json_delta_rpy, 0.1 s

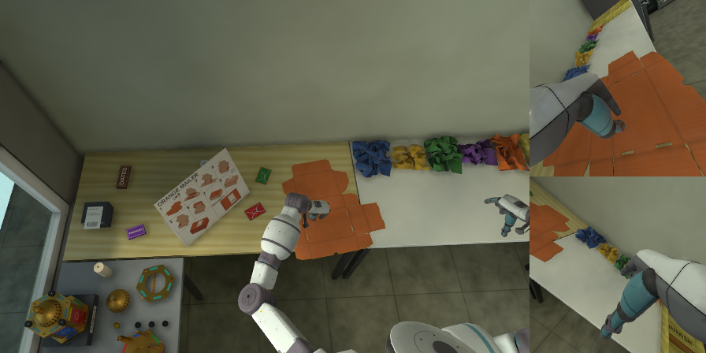R 516 -618 1134, 0 0 -100, 100 0 0, 86, tips 21 -14 152, 22 129 153, 8 55 93. L 766 30 856, 0 1 -100, -16 99 1, 4, tips 21 -41 153, 24 -75 155, 8 -55 93. Base. Camera 130 401 2578, 47 -8 -88, -20 -98 -1

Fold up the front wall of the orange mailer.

{"left": {"position": {"x": 1.7, "y": 0.9, "z": -8.4}}}
